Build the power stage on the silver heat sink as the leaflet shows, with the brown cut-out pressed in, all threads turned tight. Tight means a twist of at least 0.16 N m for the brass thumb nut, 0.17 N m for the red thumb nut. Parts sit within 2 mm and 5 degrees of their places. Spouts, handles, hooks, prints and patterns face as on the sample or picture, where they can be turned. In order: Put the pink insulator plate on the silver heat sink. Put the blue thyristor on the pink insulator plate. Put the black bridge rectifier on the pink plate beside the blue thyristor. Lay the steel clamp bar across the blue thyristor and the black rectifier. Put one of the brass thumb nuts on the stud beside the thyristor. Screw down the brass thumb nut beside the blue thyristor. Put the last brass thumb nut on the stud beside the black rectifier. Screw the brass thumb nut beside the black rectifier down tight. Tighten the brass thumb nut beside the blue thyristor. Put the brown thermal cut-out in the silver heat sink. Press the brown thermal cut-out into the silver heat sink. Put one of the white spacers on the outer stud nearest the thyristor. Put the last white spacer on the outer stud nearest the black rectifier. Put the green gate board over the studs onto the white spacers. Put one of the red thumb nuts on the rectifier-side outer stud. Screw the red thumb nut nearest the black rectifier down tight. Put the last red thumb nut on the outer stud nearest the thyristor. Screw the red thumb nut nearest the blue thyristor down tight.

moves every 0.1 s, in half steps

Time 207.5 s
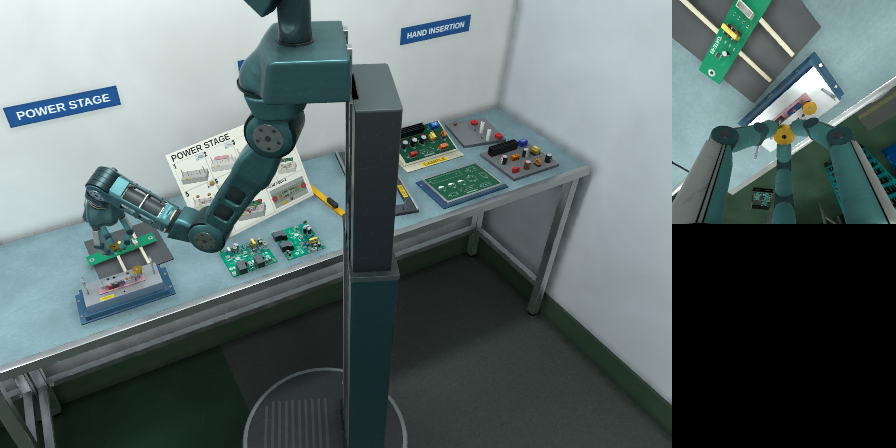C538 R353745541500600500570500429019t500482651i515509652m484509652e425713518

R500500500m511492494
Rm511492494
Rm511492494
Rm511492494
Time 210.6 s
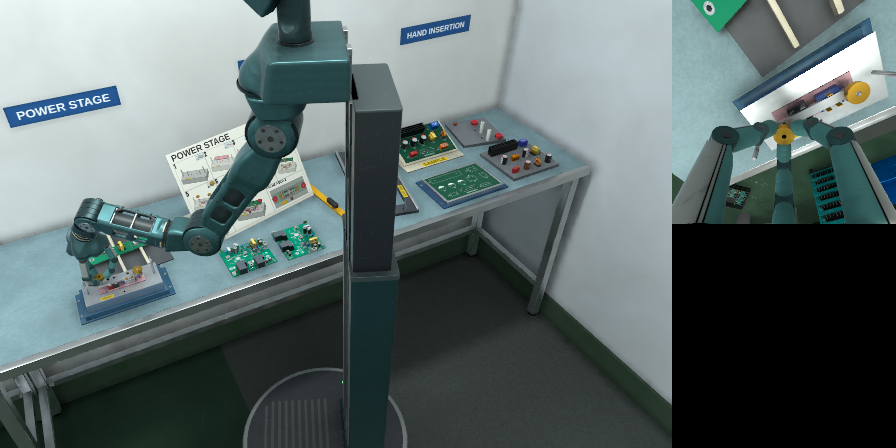C538 R342760529500600500583500445019t500482652i515509652m484509652e422712514

Rm511492494
Rm511492494
Rm511492494
Rm511492494
R500504500m511492494
R500508500m511492494
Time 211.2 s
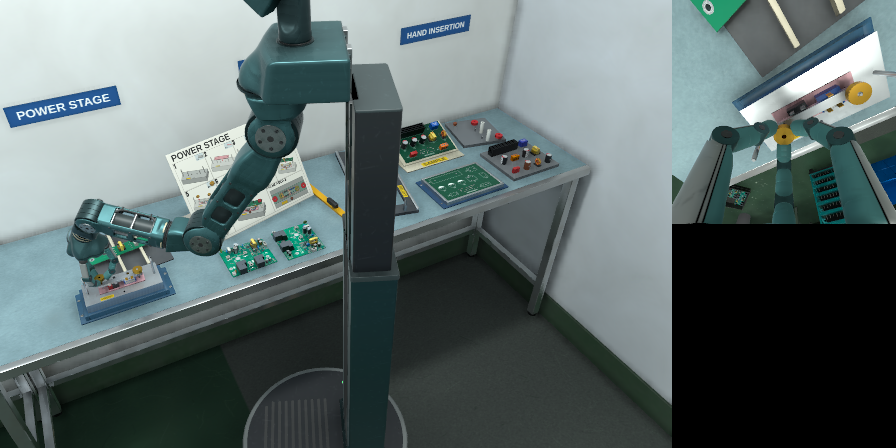C538 R342761529500600500583500445019t500482652i515509652m484509652e422712514

R502508501m511492494
R502508501m511492494
R500506500m511492494
Rm511492494
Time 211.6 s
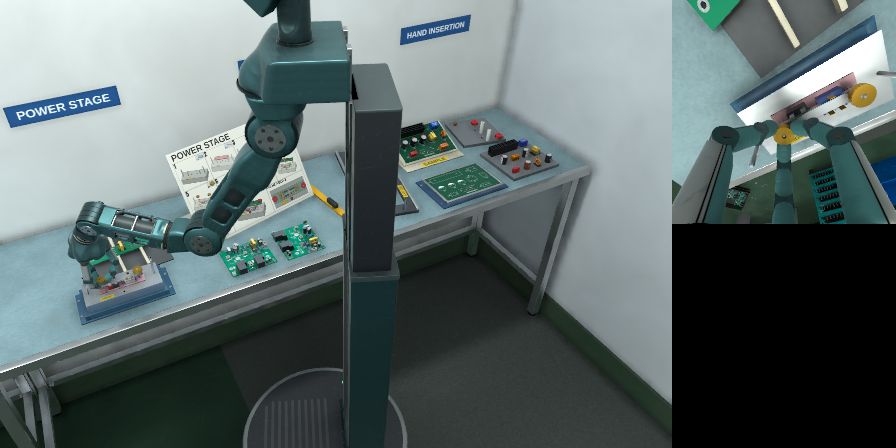C538 R342763529500600500583500445019t500482652i515509652m484509652e423712514

Rm511492494
Rm511492494
Rt500506497i492495496m510493494
Rt500503499i496498499m504497498
Rt500499500i501500500m499500500
hold
R500500500t500498500i501501500m499501500
Rt500498500i502501500m498501500
Rt500497500i503502500m497502500
hold
Rt500498500
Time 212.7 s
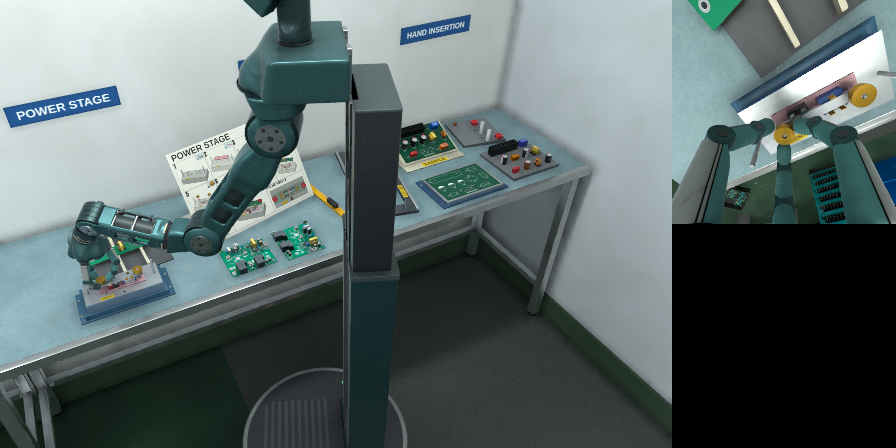C538 R342763529500600500583500445029t500478652i520511652m480512653e423712514

hold
Rt500499500
R500494500
R500486500
R500482500i501500500
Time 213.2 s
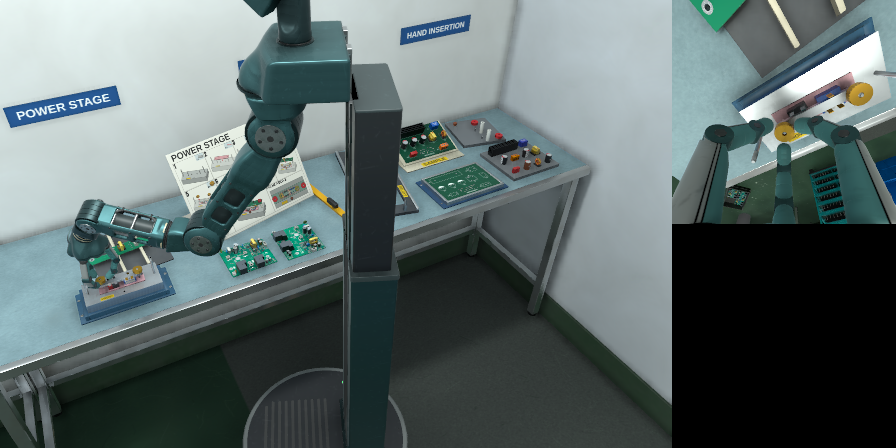C538 R342761529500600500583500445030t500477652i520512653m480512653e422712514

R501482498
R501486498
hold
hold
Ri499499500m501499500
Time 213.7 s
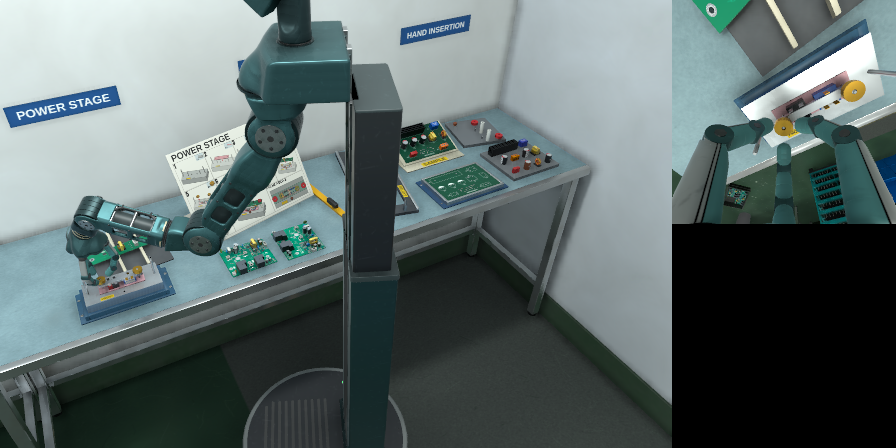C538 R343758529500600500583500445031t500477652i521512653m480512653e422712514

Rt500504500i495497500m505497500
hold
Rt500504500i495497500m505497500
Rt500504501i495497500m505497500
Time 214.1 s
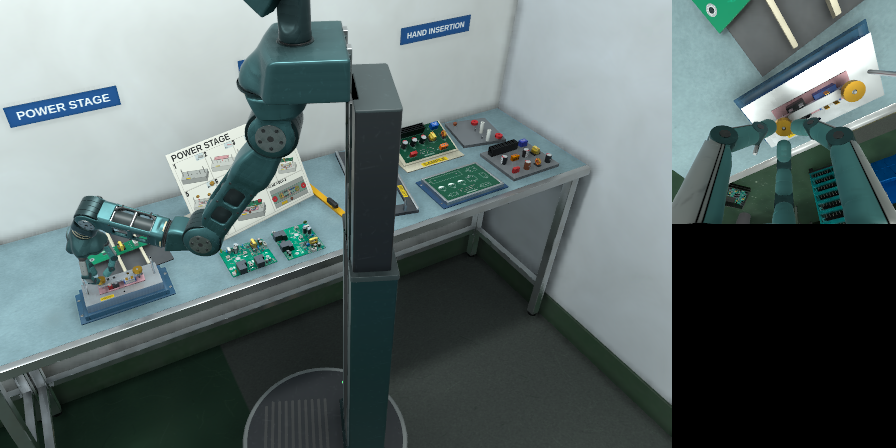C538 R343758529500600500583500445020t500481652i515509653m485509653e422712514

Rt500504501i495497500m505497500
Rt500505500i495497500m505497500
Rt500506500i496498500
Rt500505498i494497497m506497497
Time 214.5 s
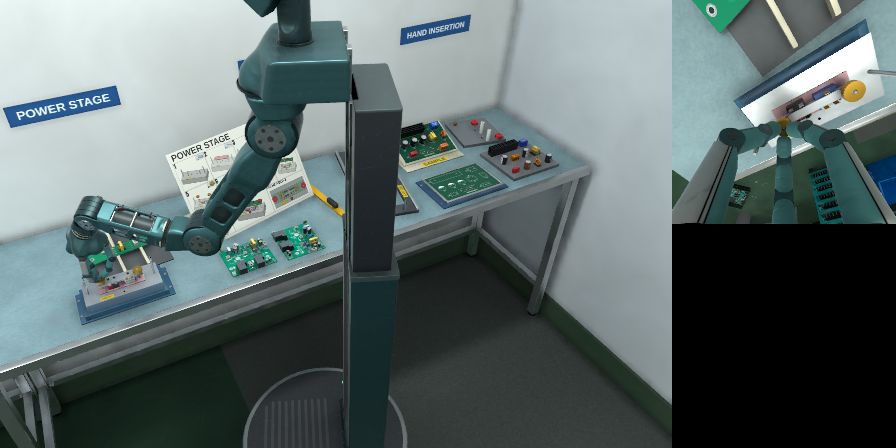C538 R343758529500600500583500445008t500487653i510506653m490506653e422712514

Rt500501500i499499500m501499500
Rt500501500
hold
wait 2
R499504502
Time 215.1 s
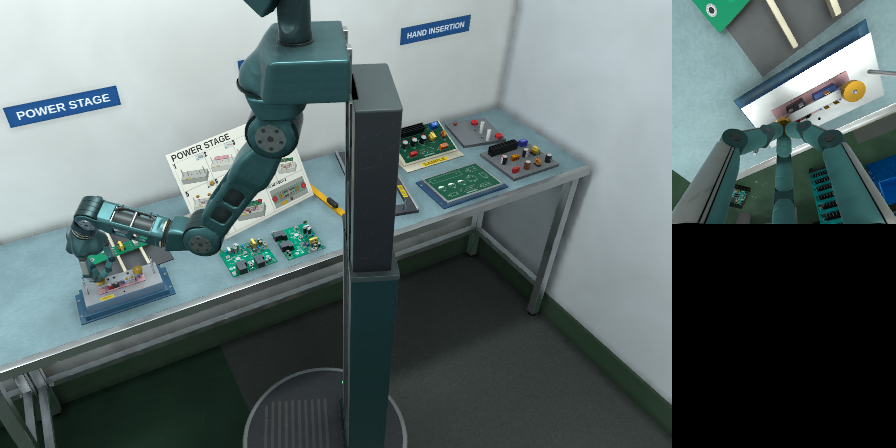C538 R342759529500600500583500445005t500489652i509505653m491505653e422712514

R499508502503508500500
R502512501501546498500
R504514498500586500500
R503514497500606500500
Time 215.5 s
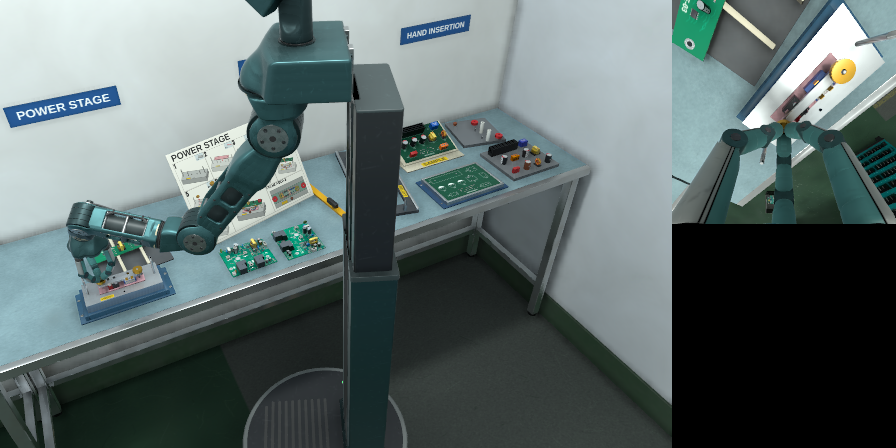C538 R343759529499600500554500416004t500489652i508505652m491505652e419710512

R501514498500612500500
R501514498501612498500
R498512499501610498500
R497508500500604497500
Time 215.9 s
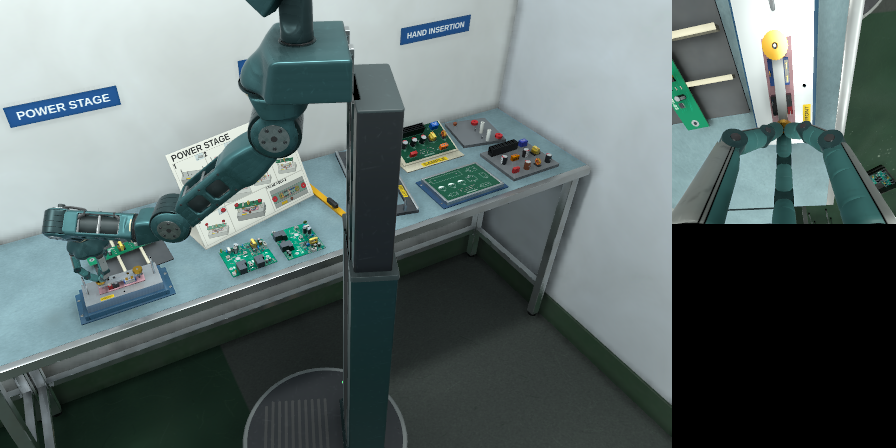C538 R343759529499600501476500403004t500489653i508505652m492505652e406699511

R496502502498596499500
R496498502500550500500t500501500
R499496502501480498500
R503494500501432498500
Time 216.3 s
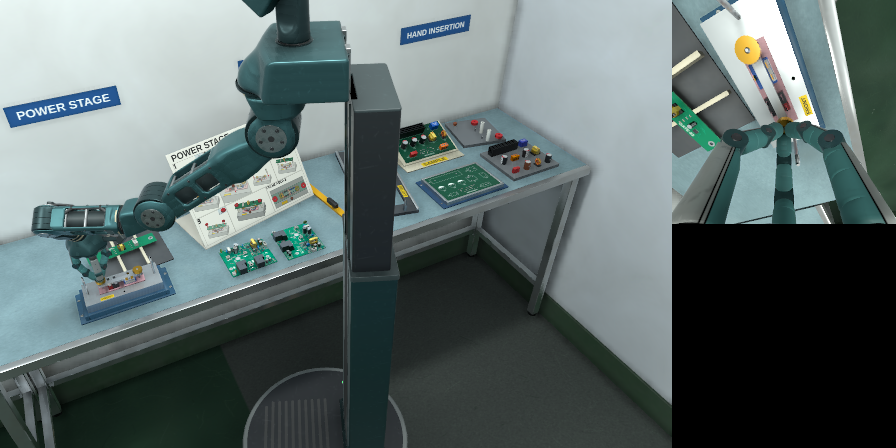C538 R342759529500600500462501408004t500490653i509505653m491505653e400691512

R504494498500408500500
R501496498500392500500
R501500498500382500500
R502502501500380500500
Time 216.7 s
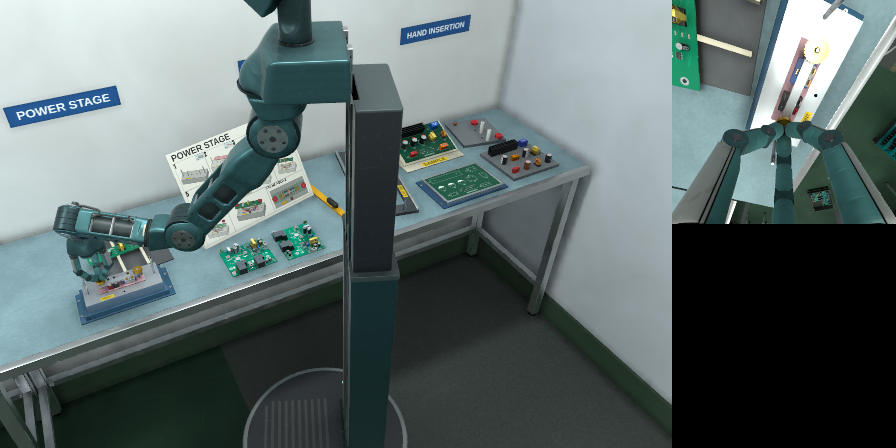C538 R342759529500600500540500408004t500490653i509505653m491505653e413706511

R500504503500380500500
R502506501500384500500
R502510501500452500500
R504514501500546500500
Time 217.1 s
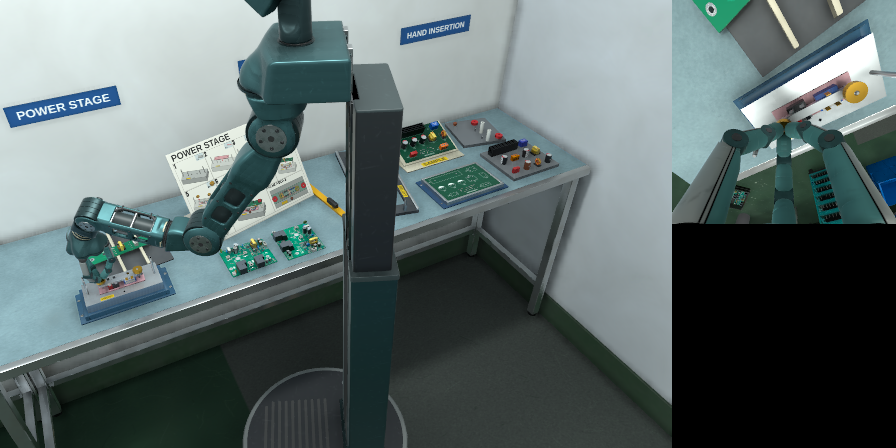C538 R342759529500600500584500445004t500490653i509505653m491505653e422712514

R503514500500604500500
R503514500501620498500
R501514498501622498500
R501514498500624497500
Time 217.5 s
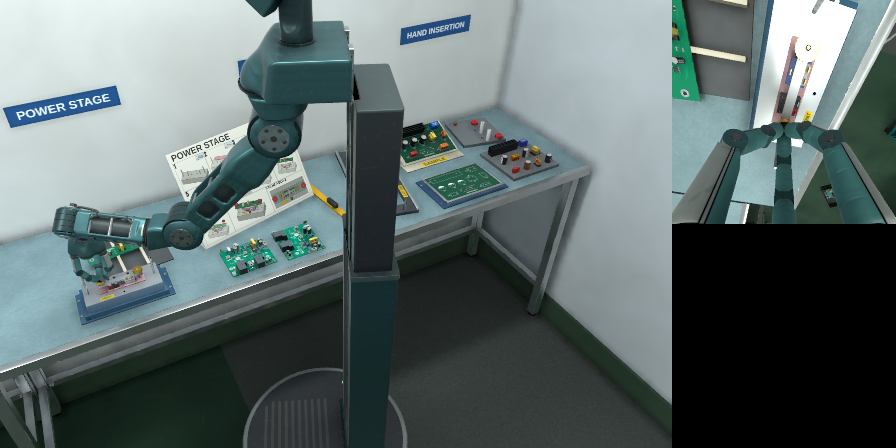C538 R343759529499600500519500402004t500490653i509505652m491505653e412704511

R500510500500614497500
R500506500501600498500
R499502502501582498500
R499498502501526498500m499500500
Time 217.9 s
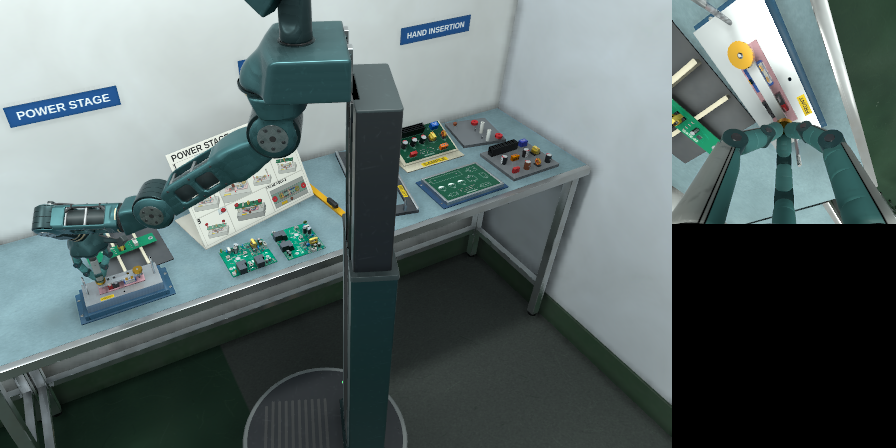C538 R342759529499600500446499416004t500489653i509505653m491505653e399690512

R500496500501464498500
R503494500501428498500
R503494500501408498500
R503498500501390498500
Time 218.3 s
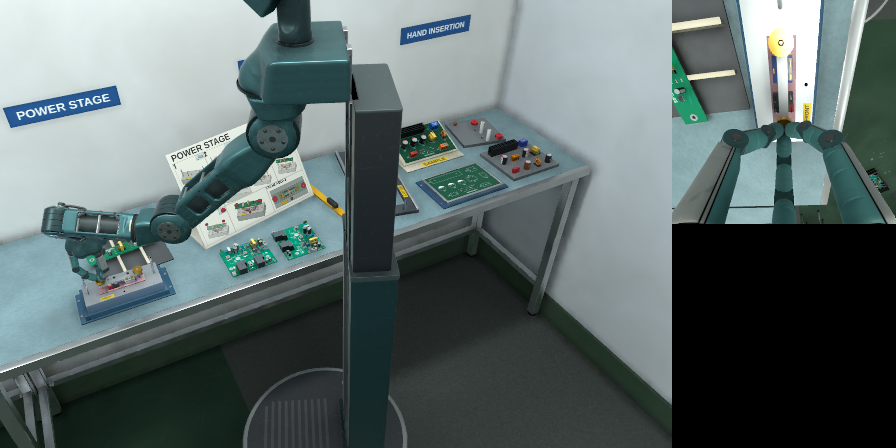C538 R342759529500600500501500400004t500490653i509505653m491505652e407699511

R502500501501382498500
R502500501500380500500
R502504501500380500500
R502508501500392500500
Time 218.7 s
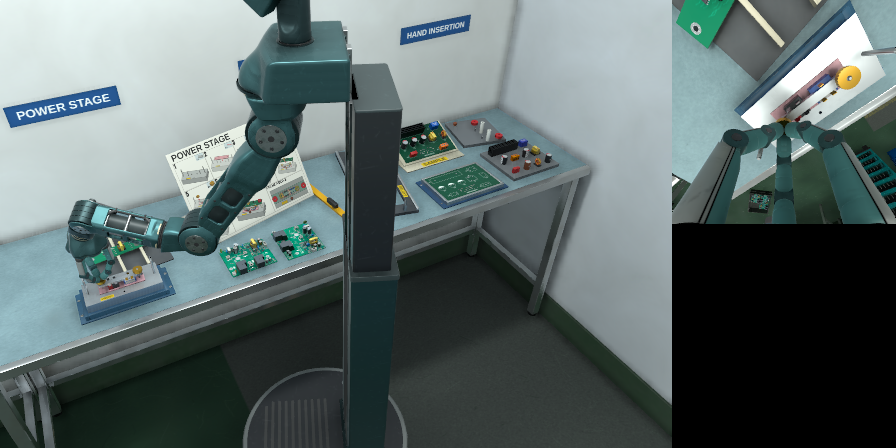C538 R342759529501600500571500430004t500490653i509505653m491505652e420711513

R502510501500470500500
R502514501500562500500
R503514500500610500500t500499500
R503514500501622498500
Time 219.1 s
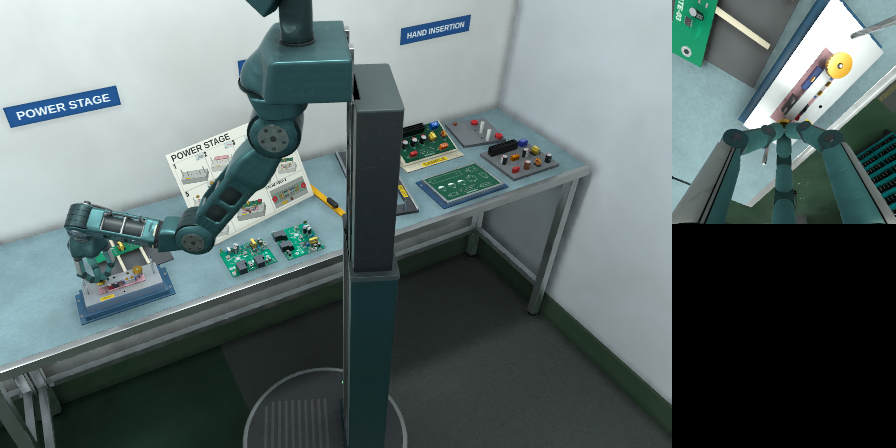C538 R343760529499600500546500411004t500490652i508505652m491505652e418709512

R501514498501622498500
R500512500501622498500
R500508500501610498500
R499504502501596498500m500500501
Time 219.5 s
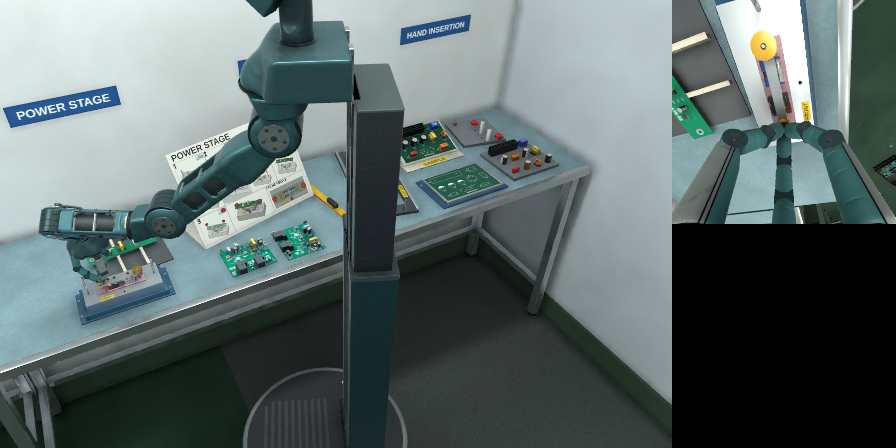C538 R342760529499600500466500406003t500490652i508505652m491505652e404696511

R499500502501574498500
R499498502501514498500t500499501
R502494501501456498500t500499501i501501501
R504494501501424498500
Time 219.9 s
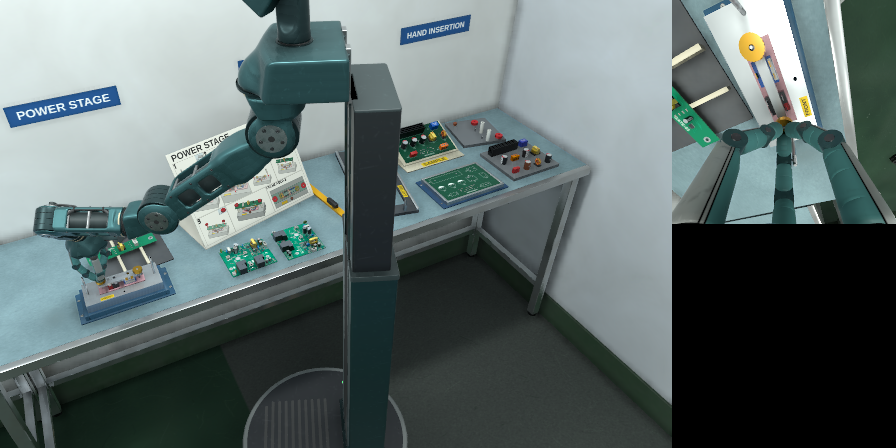C538 R342759529499600500468500405005t500489653i509505653m491505653e401693511

R504496501501402498500
R503498500501388498500t500501499i500500499
R502500501501382498500
R502500501500380500500
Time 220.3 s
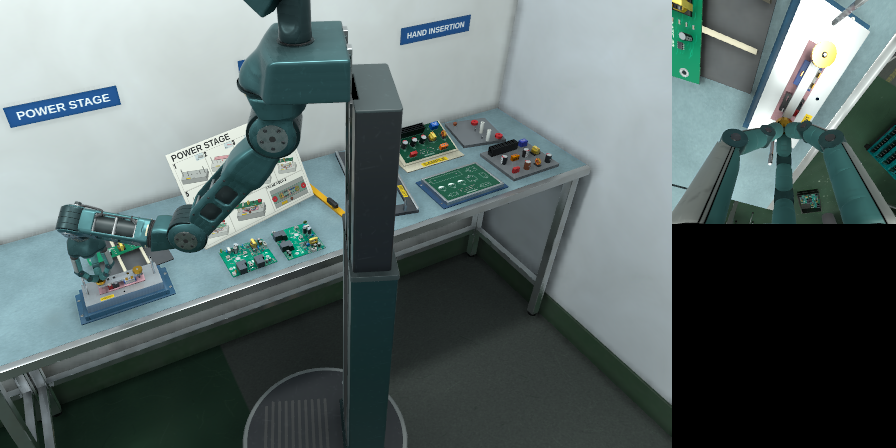C538 R342759529501600500548500412004t500490652i509505652m491505653e415707511

R502504501500380500500
R500508503500404500500
R502512501500490500500
R503514500500574500500
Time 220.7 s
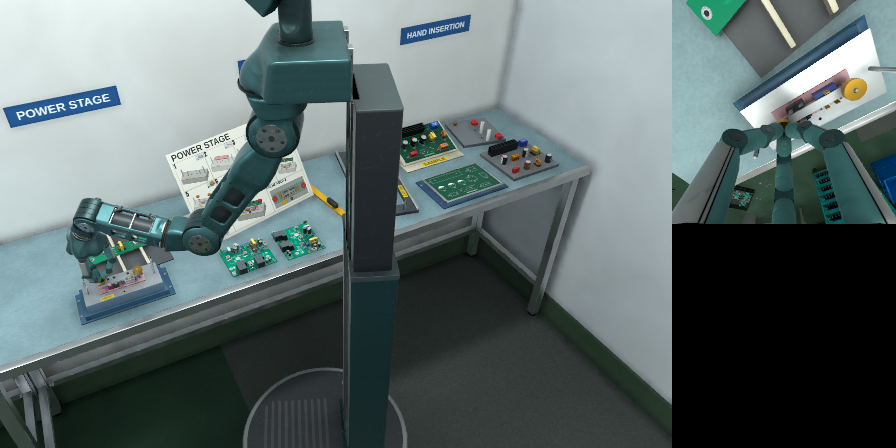C538 R343760529500600500576500435003t500490652i509505652m492504652e422712514

R503514500500614500500m499501500
R502514501501622498500
R502514501501622498500t500500501i500500501
R502512501501620498500m498501501
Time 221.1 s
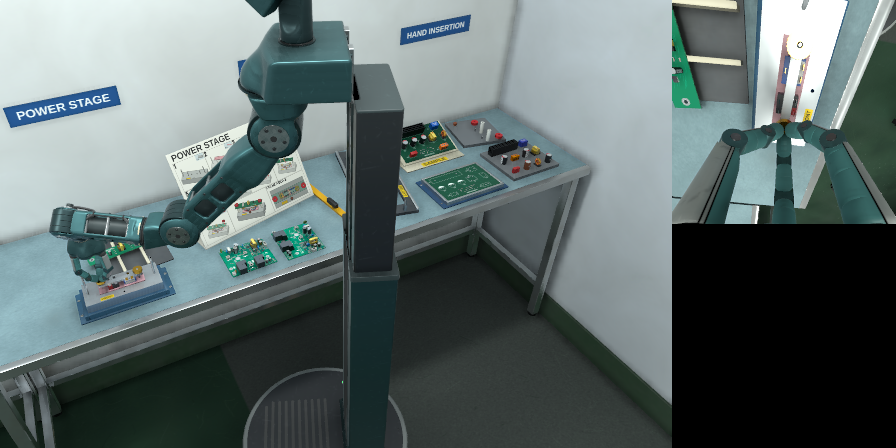C538 R342760529499600500499500400003t500490652i509505652m492505652e410703511

R500508500501608498500t500501500i497498499m503499499
R500504500500596497500t500505497i493496496m507496496
R499500502500564497500t500504498i494497497m506497497
R502496501503500497500t500498501i502501501m498501501
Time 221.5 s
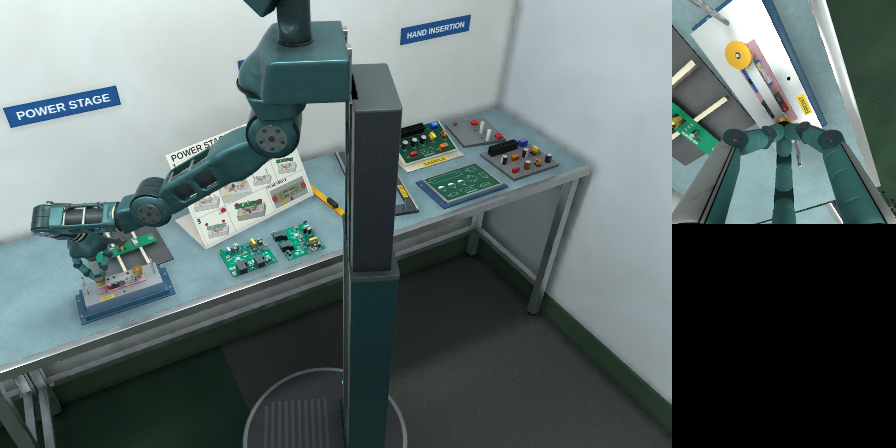C538 R342760529500600500447499415000t500492651i507504651m493504651e398688512

R503492500501446498500
R504492498500418500500
R503494500500400500500
R502500501501386498500
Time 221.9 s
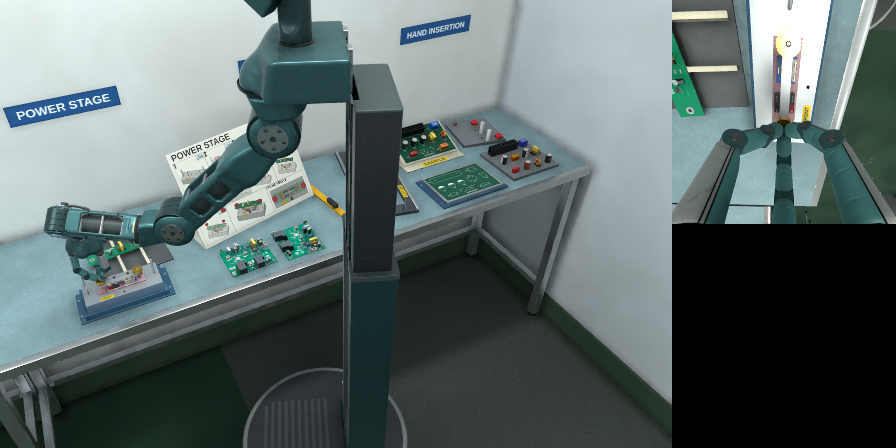C538 R342758529500600500499500400004t500490652i509505652m492505652e408701511

R502502501501382498500
R502502501500380500500
R502504501500380500500
R500506503502398501500
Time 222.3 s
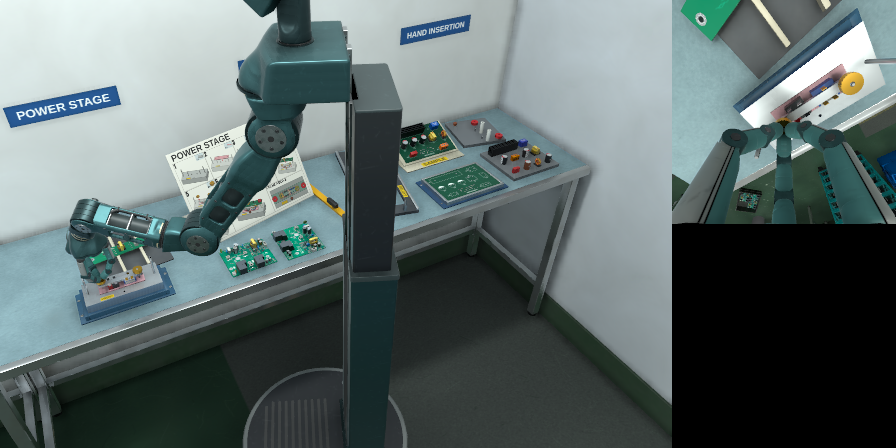C538 R342759529501600501583500444004t500489652i509505652m491505652e421711513

R500504503500444503500
hold
hold
R501508498498550499500
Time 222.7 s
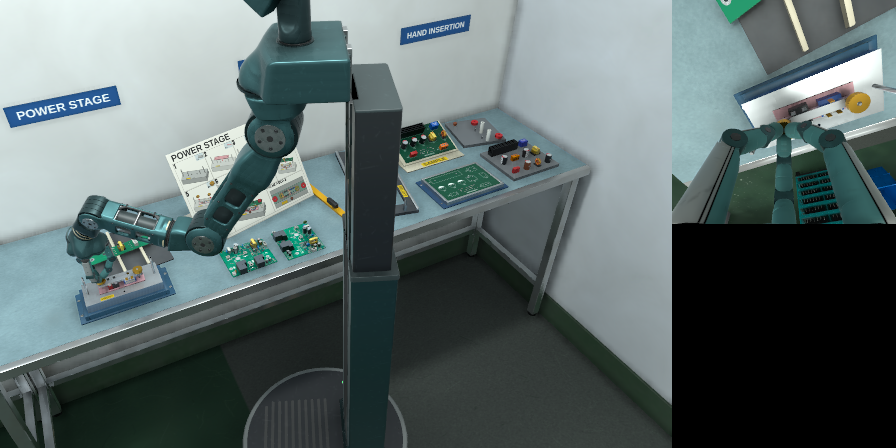C538 R342760529500600500589500454004t500489652i509505652m492505652e424713515

R503512500498600499500
R503512500501620498500
R501512498501622498500
R500512500501622498500t500501500m499501501
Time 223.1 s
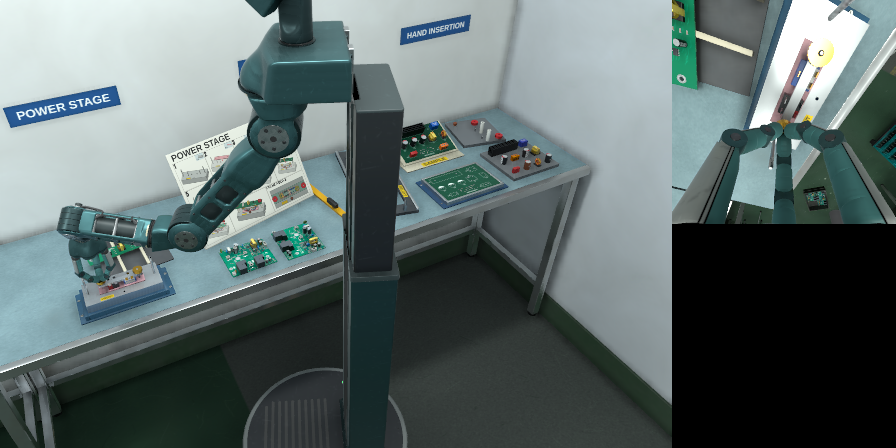C538 R343760529499600500522500402003t500489653i508505651m492505651e414706511

R500510500501620498500i501501502
R499506502501606498500m498501502
R499502502501592498500
R497500503501570498500
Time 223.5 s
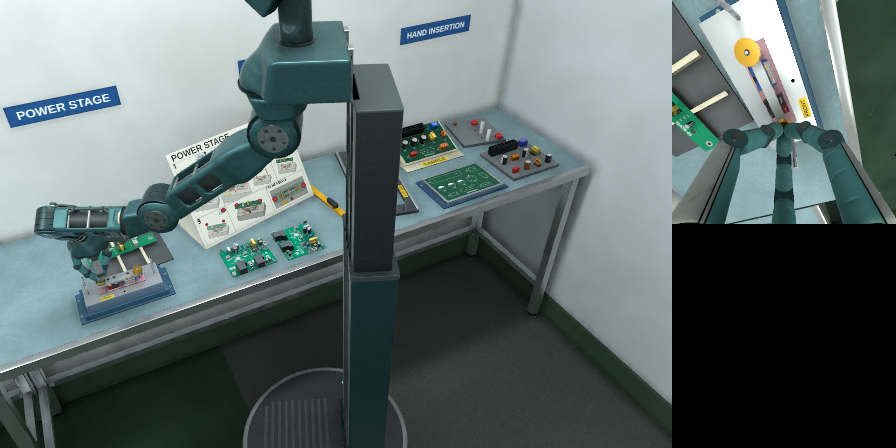C538 R343760529499600500457500410003t500489653i508505652m492505652e400692512

R499498502501512498500m497501501
R500496500501454498500i502501501m498501501
R503494500501422498500i501500500
R503496500500402500500m501500500
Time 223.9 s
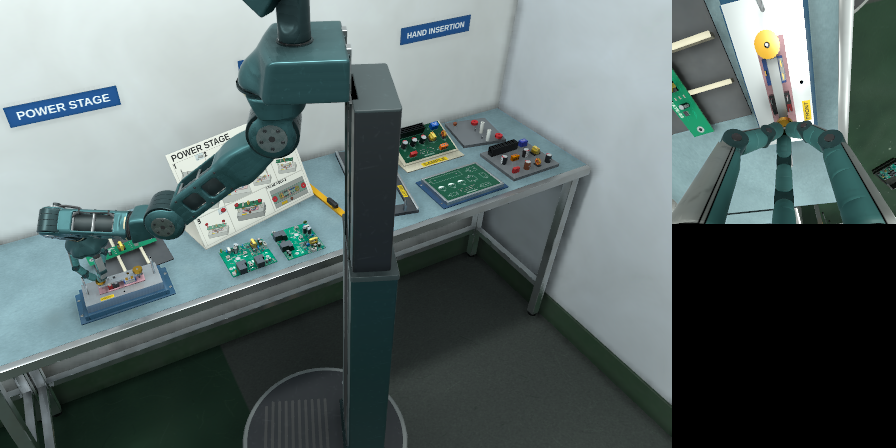C538 R342759529500600500484500401005t500490653i510506653m490506653e404696511

R503498500498388499500i499500499m501499499
R502500501501382498500
R499502502500380500500
R502506501500380500500
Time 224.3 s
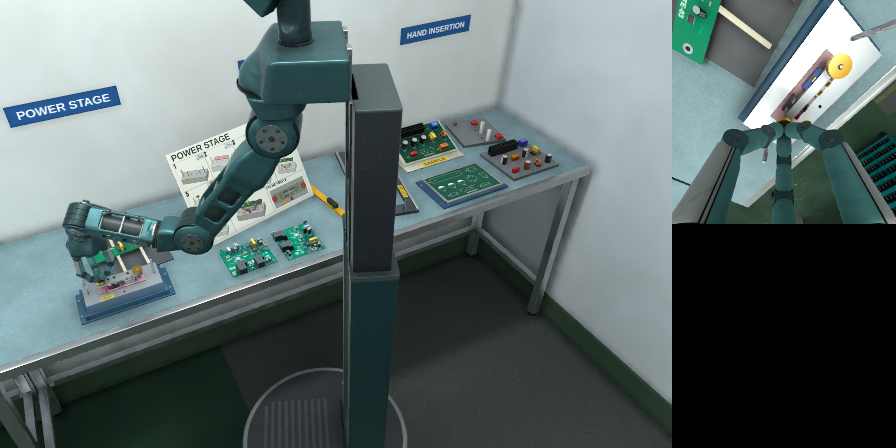C538 R342759529501600500566500425004t500490653i509505652m491505652e418709512

R502508501502402501500
R502510501502488501500
R503514500500574500500
R504514498498614499500
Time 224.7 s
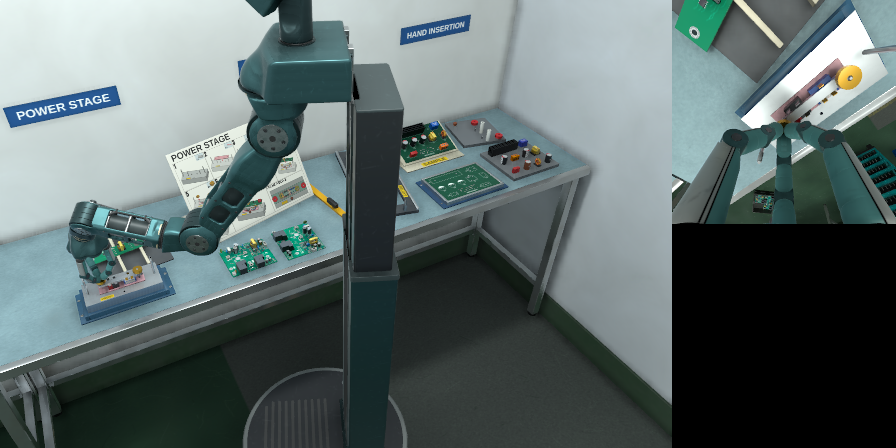C538 R343760529499600500561501421003t500489653i508505652m492505652e420711513

R501512498498624499500
R501512498501624498500
R501510498501620498500i501501501m499501501
R500506500501606498500
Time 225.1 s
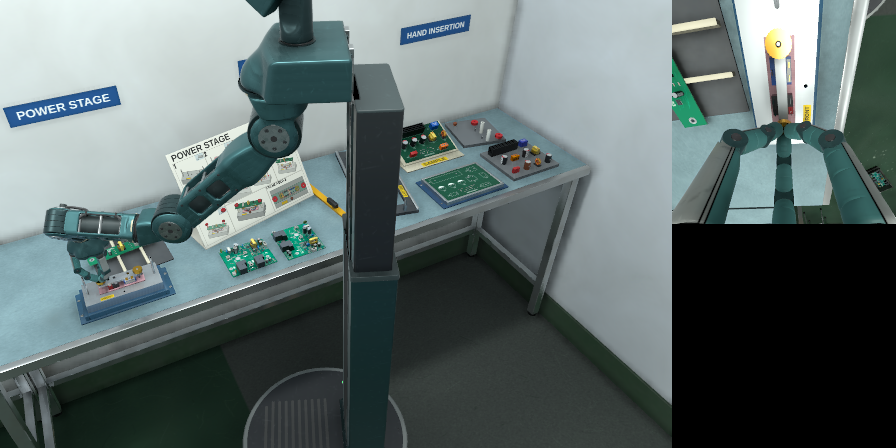C538 R343760529499600500479499402003t500489653i508505651m492505652e407699511

R499502502501594498500t500501499i502501502m498501502
R499498502501568498500
R499496502501506498500
R500494500501448498500
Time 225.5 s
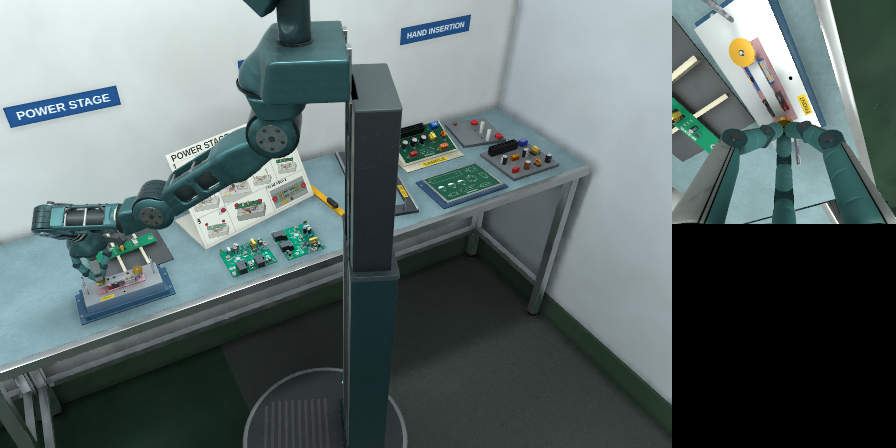C538 R342759529499600500450500413004t500489652i509505653m491505653e399690512

R503494500501420498500
R503496500501402498500
R503498500501388498500i499500499m501500499
R503500500501382498500
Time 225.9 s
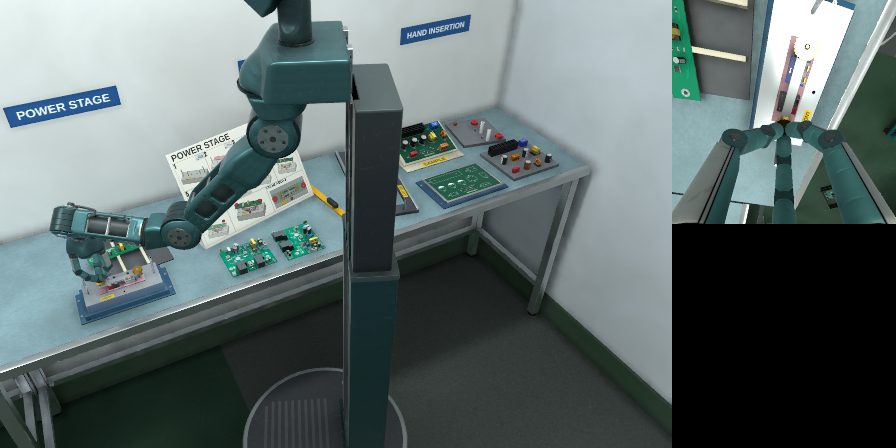C538 R342759529500600500529500404004t500490652i509505653m491505653e411704511

R502502501500380500500
R500506503500380500500
R500508503500410500500
R503512503500498500500
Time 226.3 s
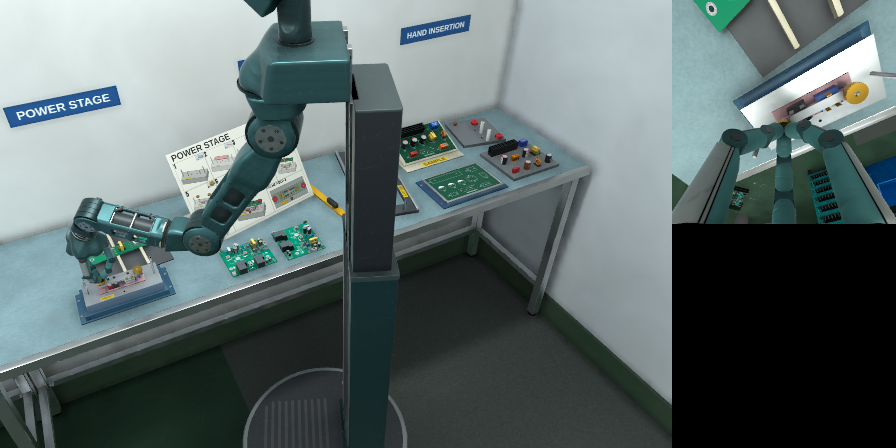C538 R342760529500600500584500446004t500490652i509505652m491505652e422712514

R503514500500580500500
R504514498500616500500t500500501
R501514498500622500500
R501514498501622498500
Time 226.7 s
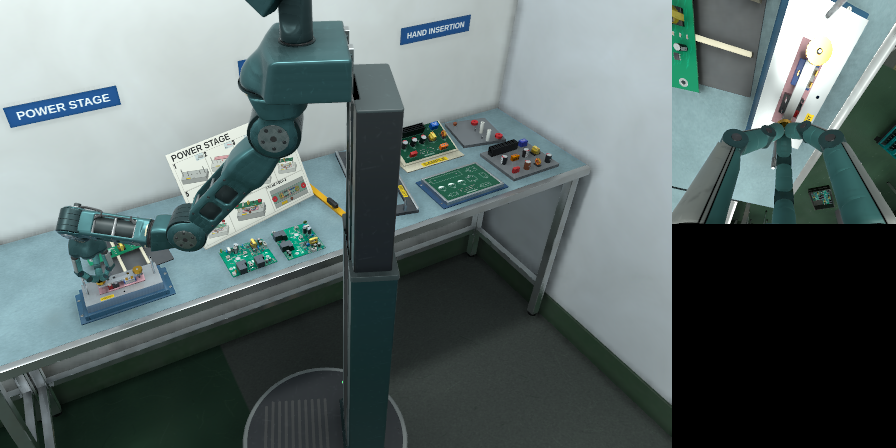C538 R342760529499600500519500402003t500491652i509505652m492505652e414706511

R501512498500618497500t500499501i501500501
R501508498500606497500t500498501
R500504500500594497500
R498500499501562498500t500498501
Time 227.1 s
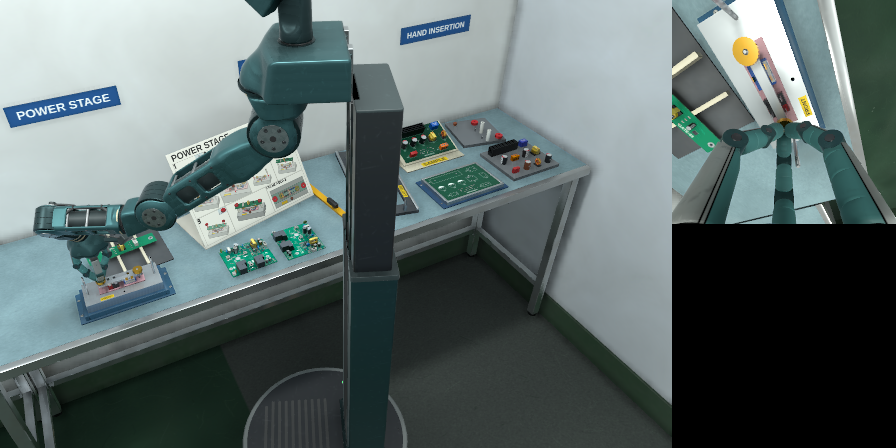C538 R342760529499600500449499414004t500490652i509505652m491505652e399691512

R500498500501498498500
R503494500501446498500
R504494501501418498500
R503496500501400498500
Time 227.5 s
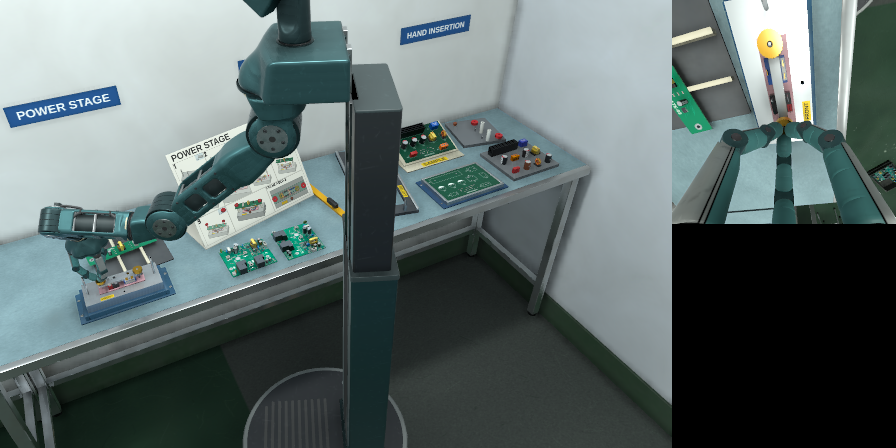C538 R342759529500600500489500401005t500489653i509505653m491505652e405697511

R503500500500386500500t500501500
R502500501500380500500
R502502501501380498500
R502504501501380498500
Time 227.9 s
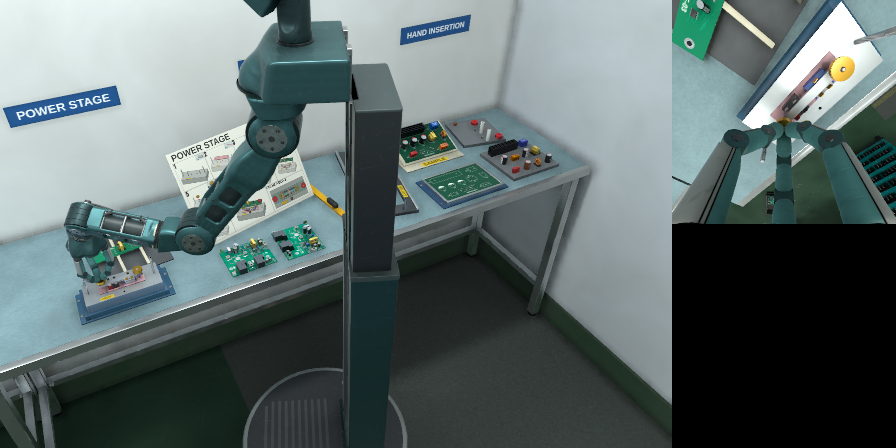C538 R342759529501600500570500428004t500490653i509505653m491505652e418709512

R500508503500418500500
R502512504500508503500
R503514500499586502500t500499500
R503514497498618499500
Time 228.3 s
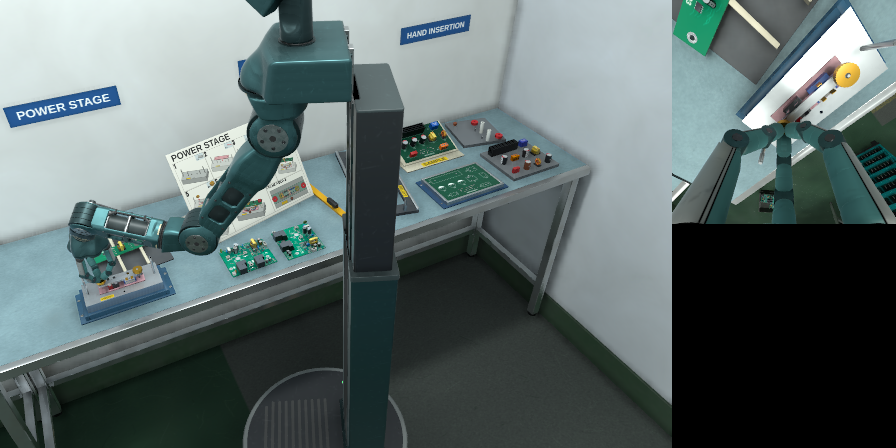C538 R343760529499600500557500418003t500491652i509505652m491505652e420710513

R501514498500622497500
R500514497501622498500t500498500
R500512497501618498500
R498508499501604498500
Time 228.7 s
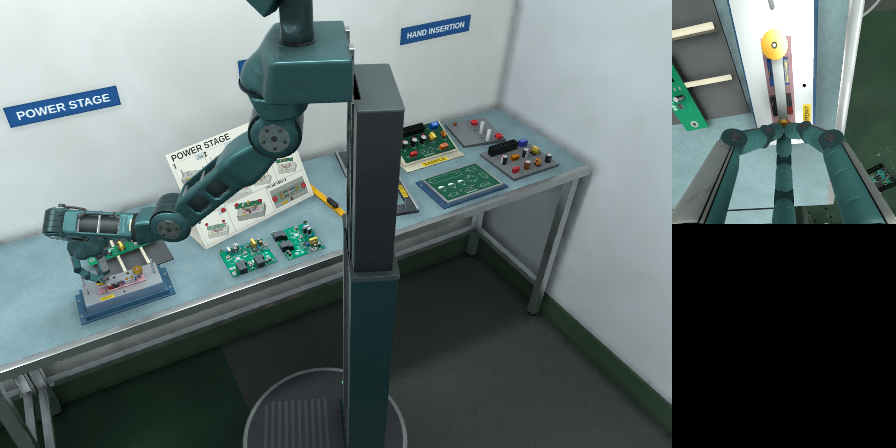C538 R343760529499600500485500401003t500490652i508505652m492505652e406699511

R497502500501592498500
R499498502501556498500t500499501
R500496503501494498500
R502494501501444498500
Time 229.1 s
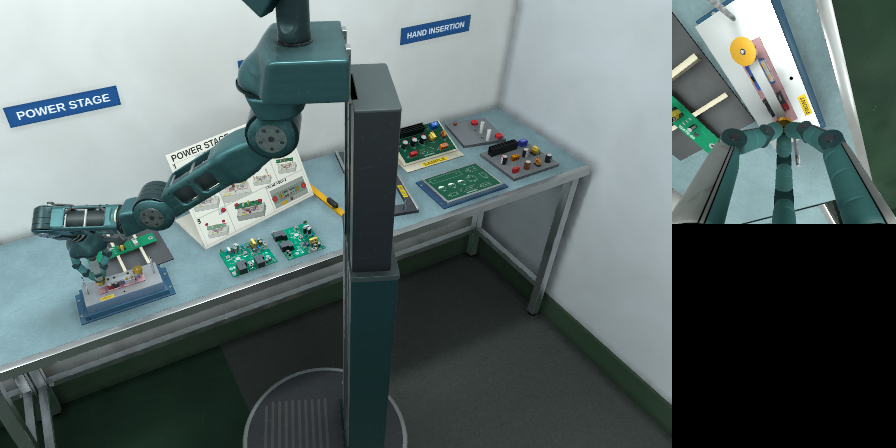C538 R342760529499600500452500412004t500489652i509505653m491505652e399690512

R503494500501420498500t500501500
R503496500500400500500
R503500500500386500500
R502500501501382498500
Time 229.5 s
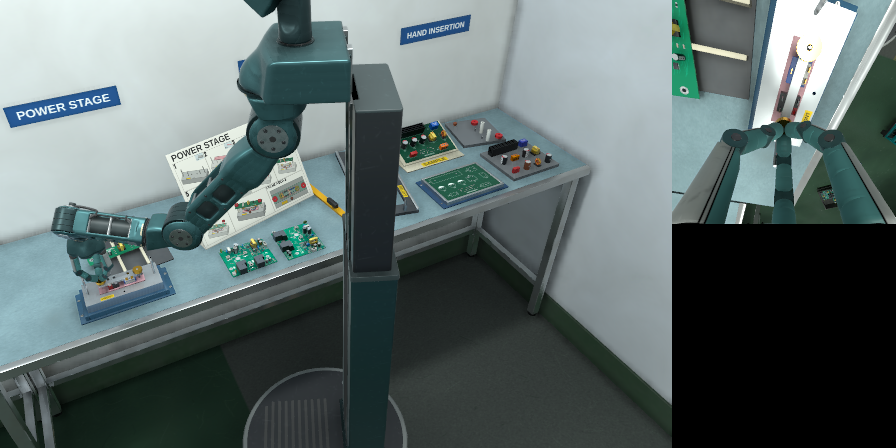C538 R342759529500600500532500405004t500490652i509505653m491505652e412705511

R500500503501380498500
R502504501500380500500
R502510501500418500500
R503512503502508501500
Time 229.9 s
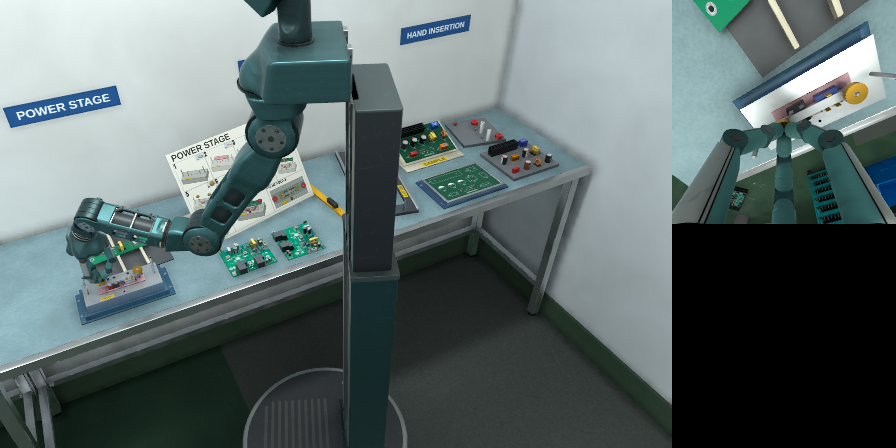C538 R343760529500600501583500445004t500490652i509505652m491505652e422712514

R503514500499586502500
R501514498500616500500
R501514498501622498500
R500514497501624498500
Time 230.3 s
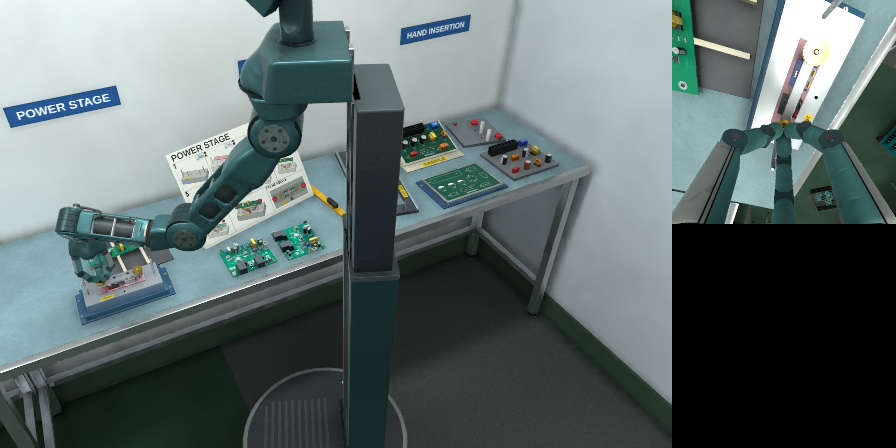C538 R343760529499600500517500401004t500489653i509505652m491505652e413706511

R498510499500618500500
R497506500501604498500
R497502500501592498500m499501501
R497500503501570498500
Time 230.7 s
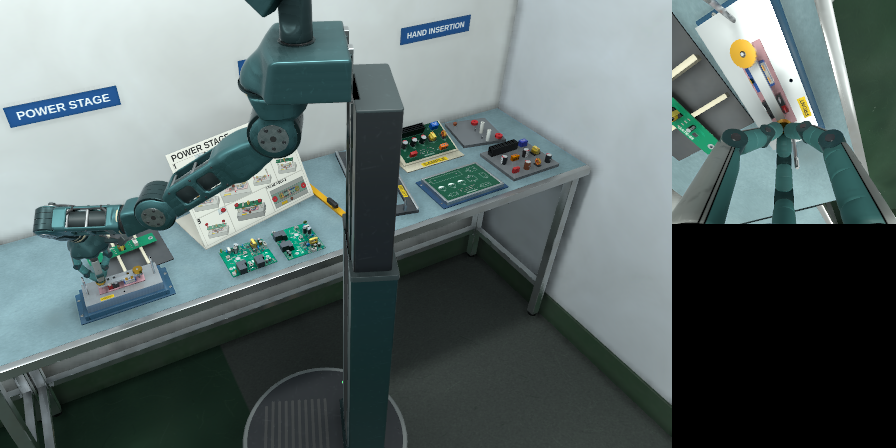C538 R342760529499600500448500415004t500489653i508505652m492505652e399691512

R499498502501538498500
hold
R502500501i501501501
hold
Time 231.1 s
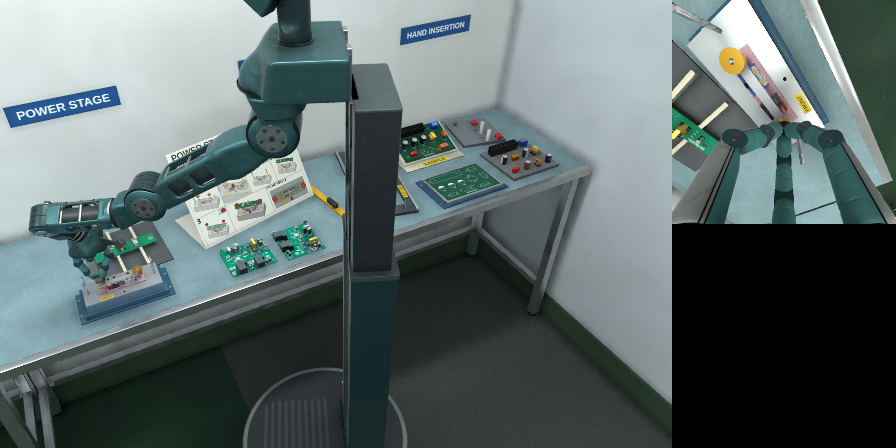C538 R342760529500600500439500420004t500489653i509505652m491505652e395685513

R500500500500486500500t500502499
R500498500500456500500t500501500
R503496500500434500500
R503494500500418500500
